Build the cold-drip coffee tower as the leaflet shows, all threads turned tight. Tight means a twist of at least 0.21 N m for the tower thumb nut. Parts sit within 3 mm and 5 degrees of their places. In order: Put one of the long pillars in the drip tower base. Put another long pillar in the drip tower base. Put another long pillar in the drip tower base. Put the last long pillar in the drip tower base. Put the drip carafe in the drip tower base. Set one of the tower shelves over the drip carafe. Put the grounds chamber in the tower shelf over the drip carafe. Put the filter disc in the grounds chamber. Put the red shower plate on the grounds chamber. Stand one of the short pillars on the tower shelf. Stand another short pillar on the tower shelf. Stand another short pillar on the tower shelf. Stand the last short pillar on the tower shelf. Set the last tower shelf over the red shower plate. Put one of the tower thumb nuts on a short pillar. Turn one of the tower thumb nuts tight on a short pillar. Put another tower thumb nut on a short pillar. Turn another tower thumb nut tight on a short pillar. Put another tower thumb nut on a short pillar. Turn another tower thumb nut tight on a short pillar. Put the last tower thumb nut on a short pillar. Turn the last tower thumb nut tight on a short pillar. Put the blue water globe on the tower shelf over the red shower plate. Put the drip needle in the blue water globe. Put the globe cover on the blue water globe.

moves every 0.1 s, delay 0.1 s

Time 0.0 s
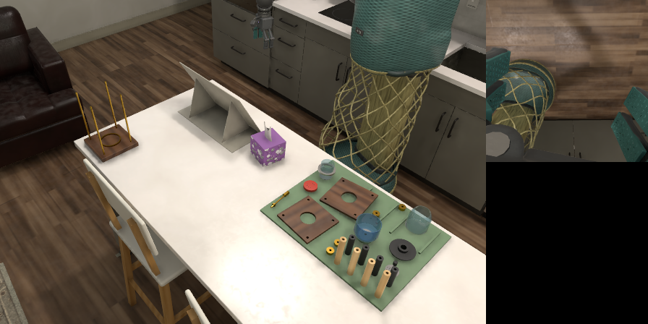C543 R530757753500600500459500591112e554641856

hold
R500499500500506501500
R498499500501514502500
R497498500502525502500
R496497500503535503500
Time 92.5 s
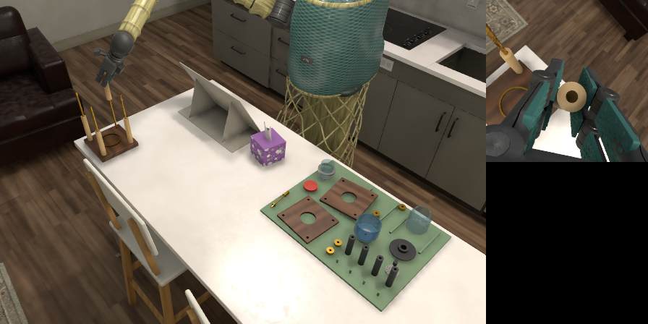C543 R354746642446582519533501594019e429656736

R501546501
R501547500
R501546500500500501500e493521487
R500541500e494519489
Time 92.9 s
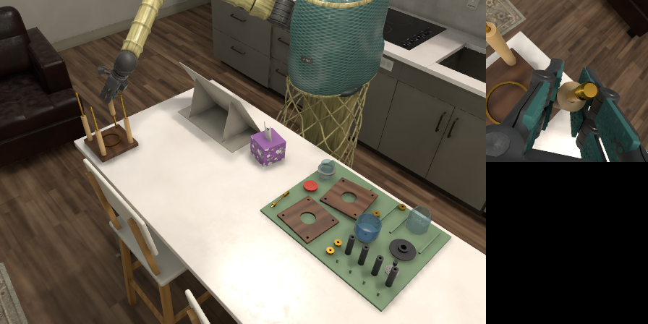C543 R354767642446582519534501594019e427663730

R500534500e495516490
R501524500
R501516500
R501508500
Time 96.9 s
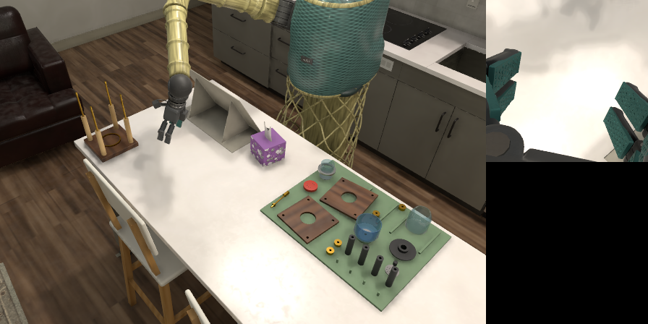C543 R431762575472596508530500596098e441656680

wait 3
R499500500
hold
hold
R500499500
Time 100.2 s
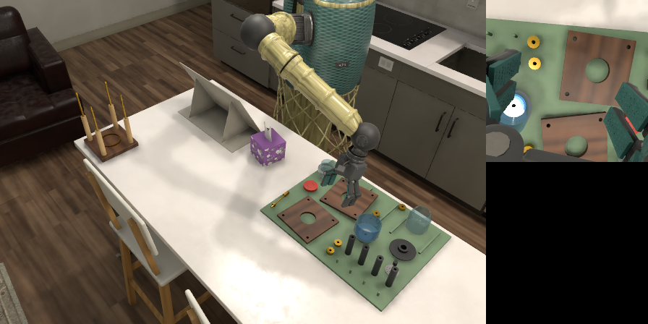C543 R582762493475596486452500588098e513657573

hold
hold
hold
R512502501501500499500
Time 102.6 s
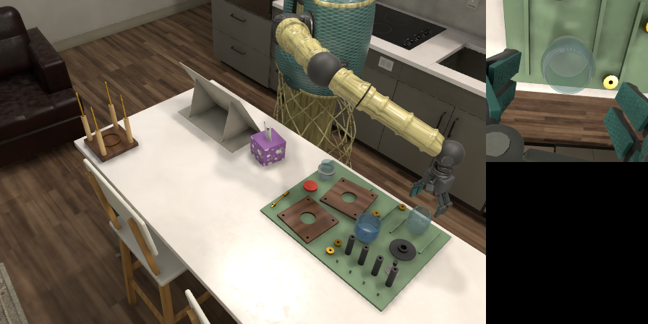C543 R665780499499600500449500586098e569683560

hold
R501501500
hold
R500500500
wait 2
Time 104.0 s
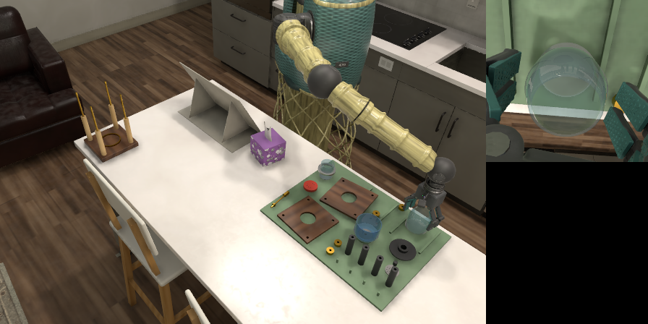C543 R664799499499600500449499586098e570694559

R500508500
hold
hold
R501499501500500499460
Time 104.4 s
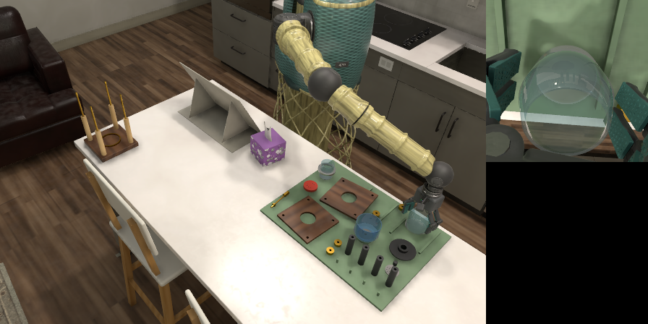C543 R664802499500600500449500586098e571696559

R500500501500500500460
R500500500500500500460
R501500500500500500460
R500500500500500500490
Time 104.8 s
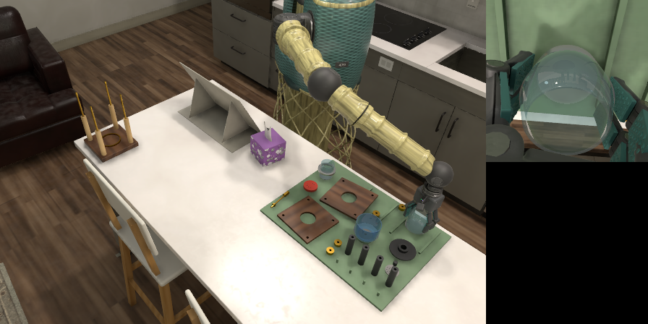C543 R664802499500600500449500586077e571696559

R500500501500500500490
R500500501500500500490
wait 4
R499486500
R495472499
R479461496500503500500e479470501
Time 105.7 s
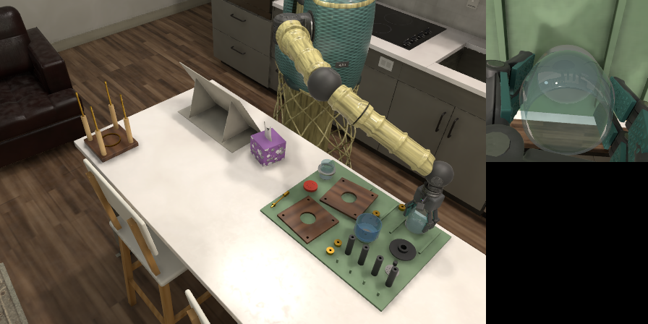C543 R664801499500600500449500586076e570695559

R461458493500507500500
R451457491500509500500
R448459490501509500500
R446464489501509500500
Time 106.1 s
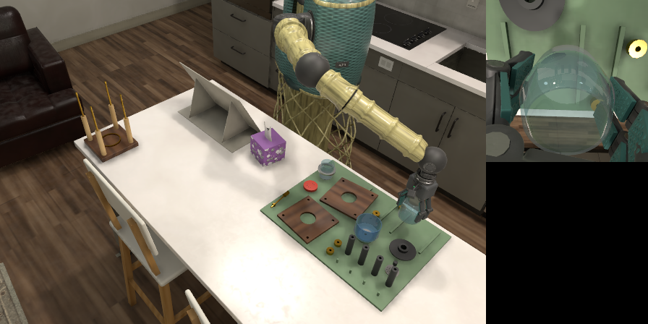C543 R650783497500600499457501590076e556681560

R444469489501509500500
R441474489501510500500
R439477488500511500500
R439479487500511500500
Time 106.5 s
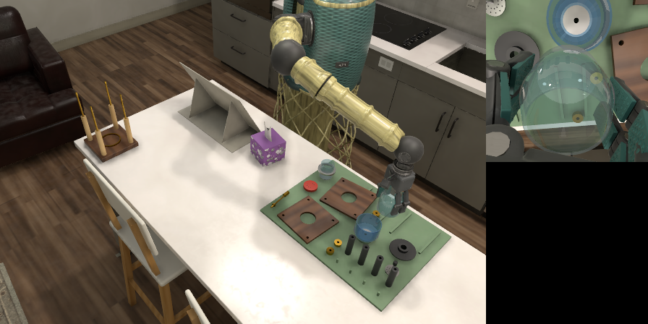C543 R625769492500600500470500595076e535672563

R439479488501510501500e461487512
R439480489501510501500e463488513
R440479488500510500500e463490514
R440480488500510500500
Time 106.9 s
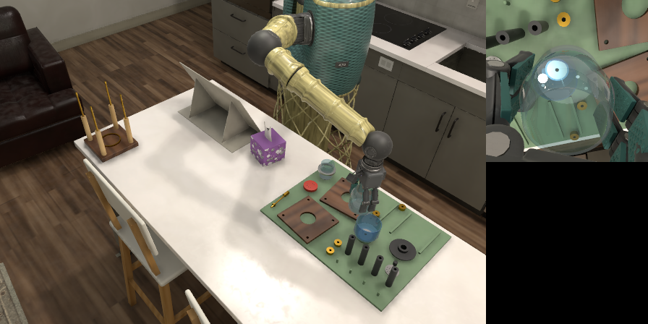C543 R598760486500600500485500599076e517667568

R440479488500510500500
R440479489500510501500
R440479489500510501500
R440479489500511501500
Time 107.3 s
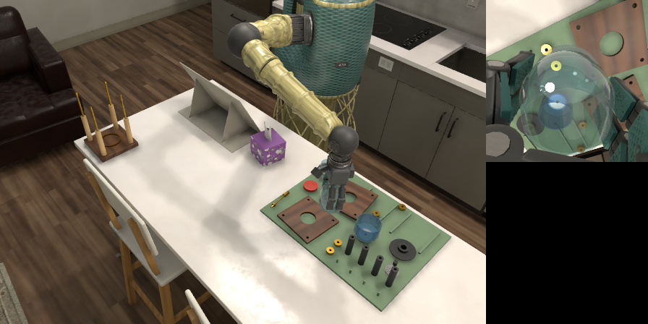C543 R571752481501600500501500600076e501664575

R440479488500511500500
R440479488500510500500
R441480488500509501500
R441479489500508501500
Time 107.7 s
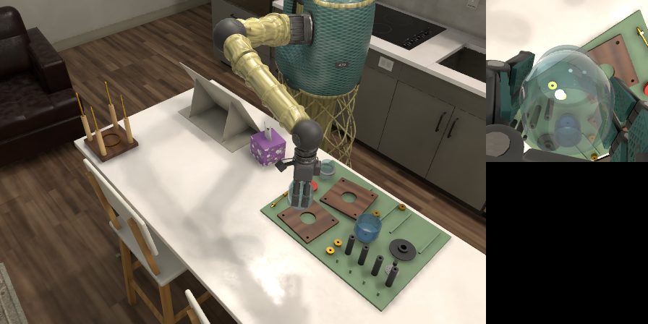C543 R544743476501600500517500599076e489664582

R442479489500506501500
R446480490500505501500
R452483491500503501500
R465487493499502501500
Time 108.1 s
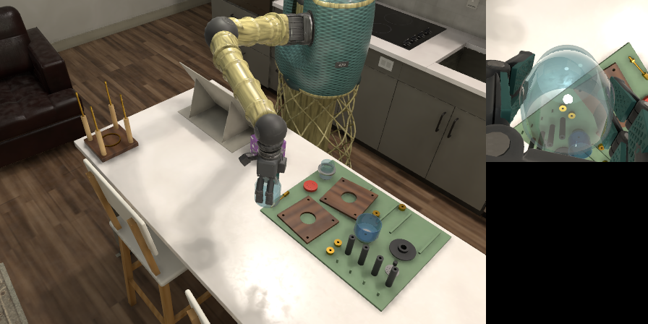C543 R518734471501600500527499596076e483664585

R479491495
R491495498500501501500
hold
hold
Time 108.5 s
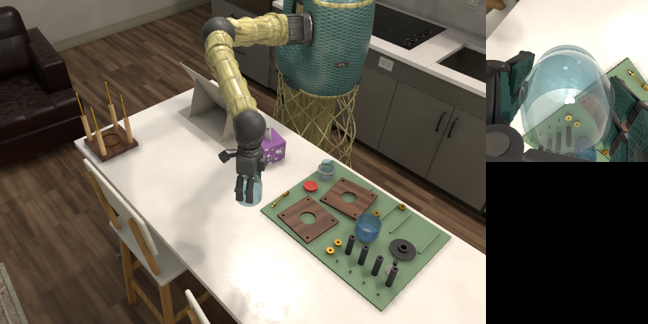C543 R506730468500600500530500595076e481665586

hold
hold
hold
R502498501
R503498501
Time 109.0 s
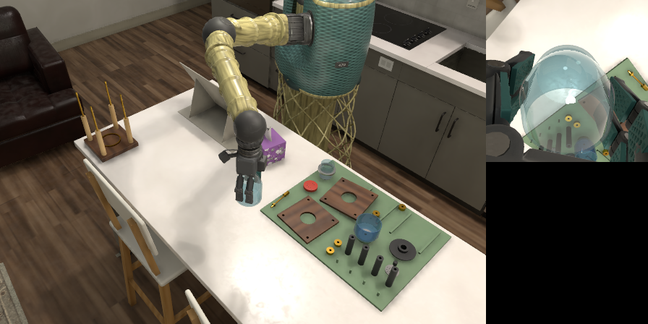C543 R506730468500600500530500595076e481665586

hold
hold
hold
B500500498
B500500490
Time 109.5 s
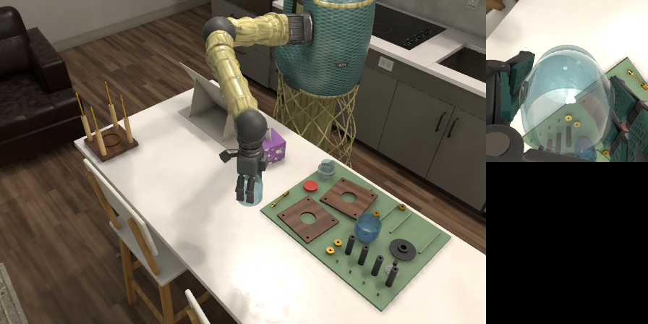C543 R507730468500600500530500595076e481665586

B500500479
R498498502 B500500468
B500500458
R498499502 B500500449
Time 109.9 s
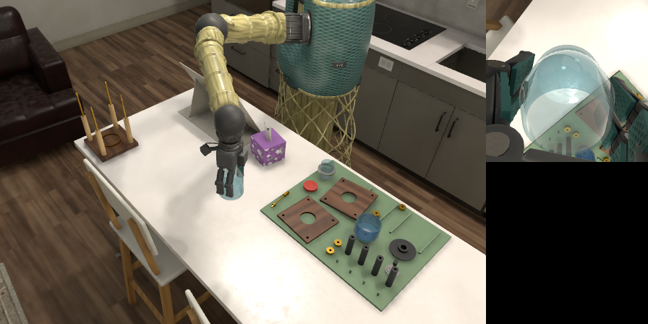C543 R489730477499600500537500593076e474664594

B500500442
B500500435
R500498502 B500500429
B500500425
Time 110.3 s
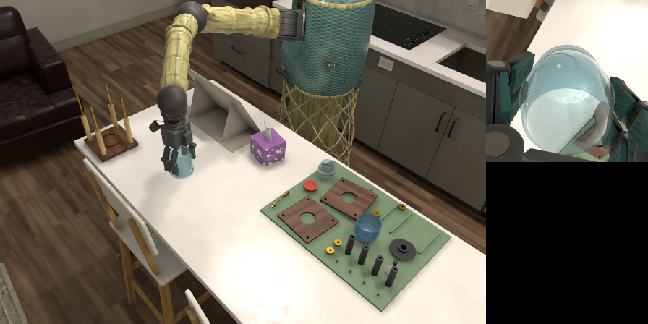C543 R446730502500600500554500584076e455665619

B500500423
B500500422
B500500424
B500500427
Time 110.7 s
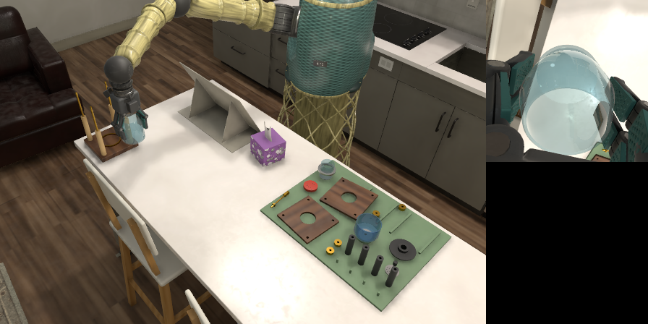C543 R401730546500600500572500569076e437665656

B500500431
B500500436
B500500443
B500500452
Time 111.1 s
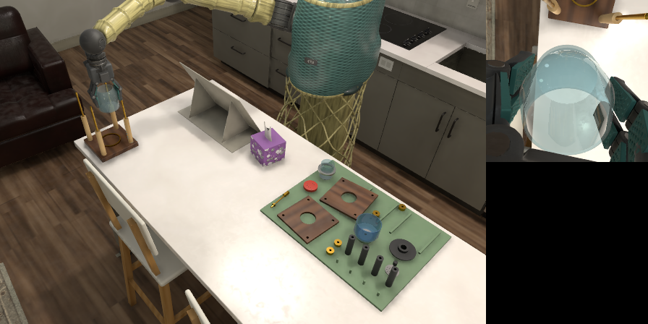C543 R371730591500600500585500553076e429665693

R502498498 B500500461
R503499497 B500500471
R502499497 B500500482
R502499496
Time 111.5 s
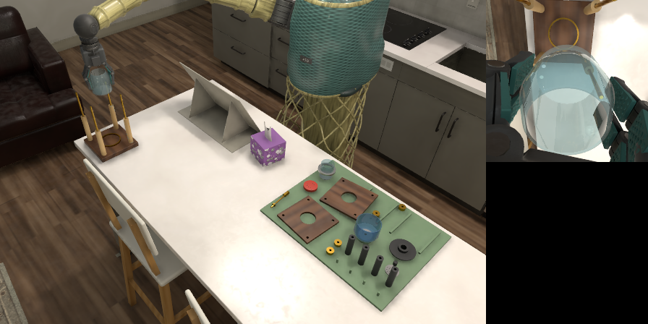C543 R359730617500600500590500544076e428665715

hold
hold
hold
hold
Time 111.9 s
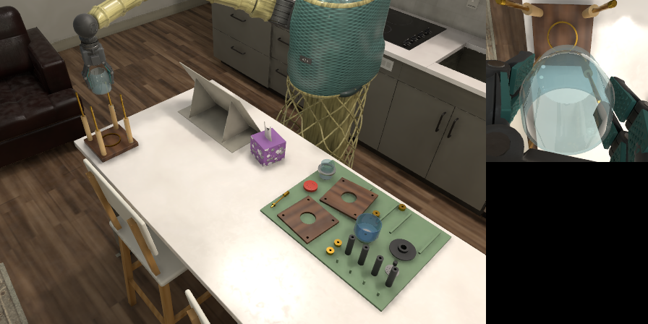C543 R359730617500600500590500543076e428665716

hold
hold
hold
hold
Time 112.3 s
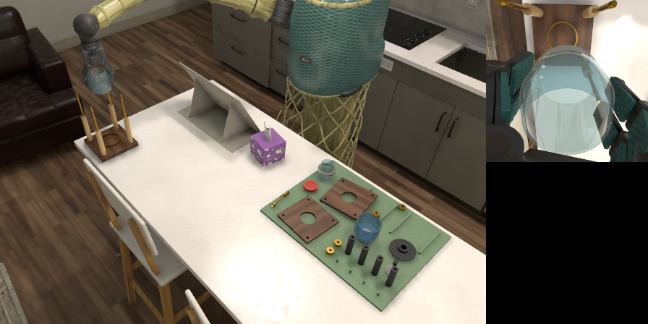C543 R359730617500600500590500543076e428665716

hold
R500509500
R499520500
R498532500
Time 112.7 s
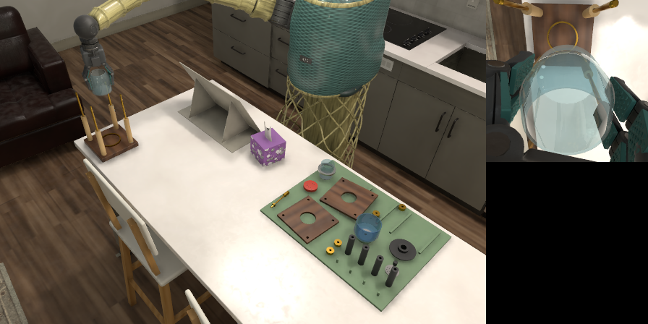C543 R359733618500600500590500543076e428665716

R497539500
R497543501
R497543501
R497544501
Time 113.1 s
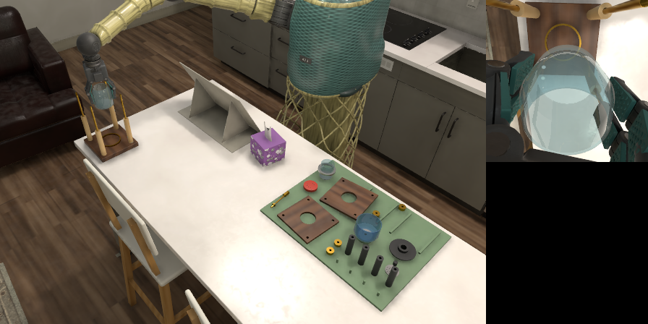C543 R357751618500600501590500543076e425672715

R497544500
R497544500
R497544500
R497543501500500501500
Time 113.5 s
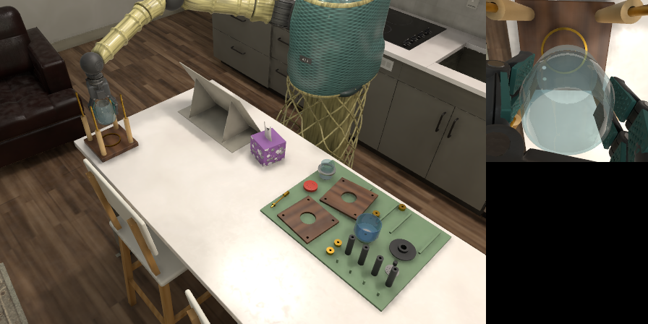C543 R355772618500600500590499543076e424682713

R497542501
R498538501
R498532500
R499523500
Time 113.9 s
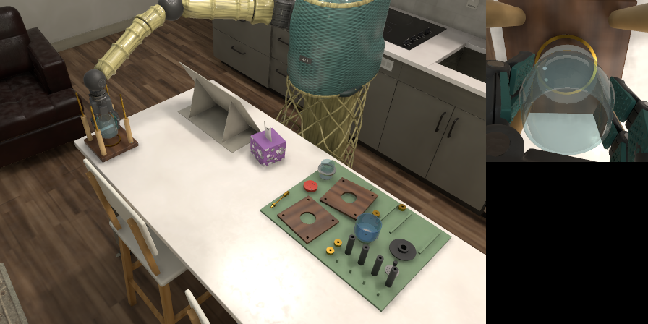C543 R354790618500600501590500543076e423691709

R501515500
R501507500
hold
hold
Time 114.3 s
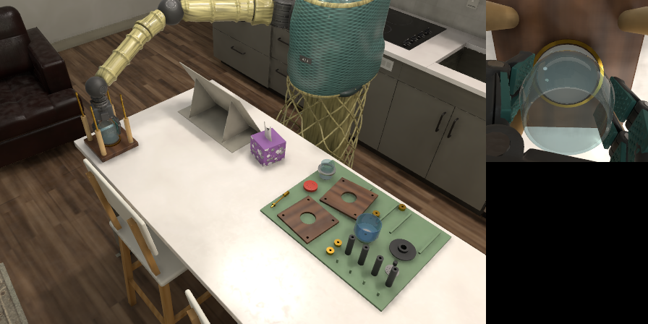C543 R353797618500600500590500543076e422696708

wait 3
R501498500
hold
R501498501
hold
hold
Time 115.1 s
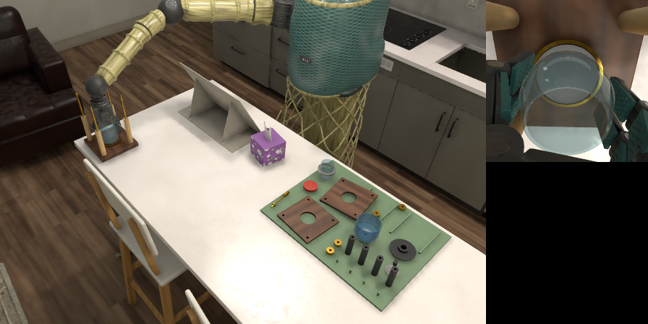C543 R353796619500600500590500543076e422696708

hold
R501501499
R501503499
R501505499
R501504500
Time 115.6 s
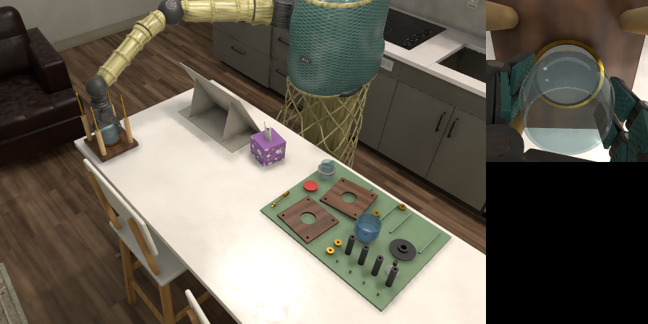C543 R353797618500600500590500543076e422696708

R501502500
hold
hold
R501499500500499500521
hold
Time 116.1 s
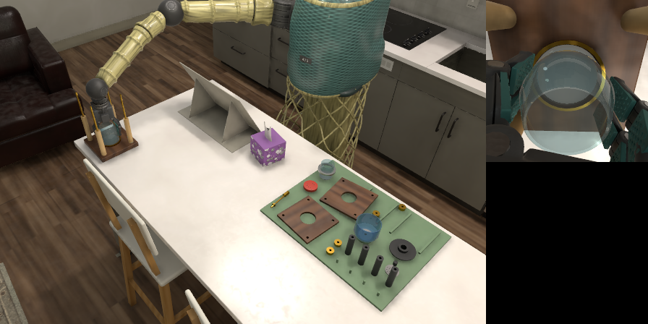C543 R353799618500600500590500543076e422697707

hold
hold
R501497500
R501487500
